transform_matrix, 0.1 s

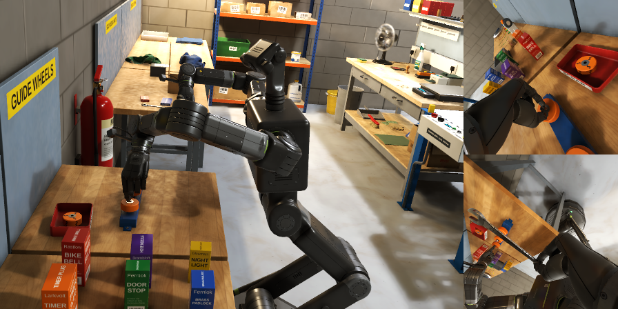R 337 -332 225, -1 100 0, 0 0 -100, 0, tips 16 39 123, 17 50 125, 6 45 63, -10 43 56, -22 42 51. L 490 164 83, -1 0 -100, -18 -98 0, 1, tips 15 -35 124, 17 -58 126, 6 -44 72, -10 -40 63, -21 -39 57. Base. Camera 372 1543 782, -13 -92 -36, -99 10 10
right matrix: 1.000 -0.001 -0.006 0.337 0.006 -0.001 1.000 -0.332 -0.001 -1.000 -0.001 0.225; gripper: 0.000; thumb: 0.016 0.039 0.123; index: 0.017 0.050 0.125; middle: 0.006 0.045 0.063; ring: -0.010 0.043 0.056; little: -0.022 0.042 0.051
left matrix: 0.983 -0.182 -0.006 0.490 -0.182 -0.983 -0.002 0.164 -0.006 0.003 -1.000 0.083; gripper: 0.001; thumb: 0.015 -0.035 0.124; index: 0.017 -0.058 0.126; middle: 0.006 -0.044 0.072; ring: -0.010 -0.040 0.063; little: -0.021 -0.039 0.057
base: 0.000 0.000 0.000

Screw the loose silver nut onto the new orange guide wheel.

right matrix: 1.000 0.001 -0.006 0.337 0.006 -0.001 1.000 -0.332 0.001 -1.000 -0.001 0.225; thumb: 0.018 0.068 0.108; index: 0.023 0.020 0.109; middle: 0.006 0.044 0.063; ring: -0.010 0.042 0.056
left matrix: 0.988 -0.155 -0.007 0.490 -0.155 -0.988 -0.001 0.155 -0.007 0.002 -1.000 0.089; gripper: 0.000; thumb: 0.016 -0.045 0.121; index: 0.018 -0.046 0.122; middle: 0.006 -0.044 0.069; ring: -0.010 -0.040 0.060; little: -0.020 -0.040 0.056
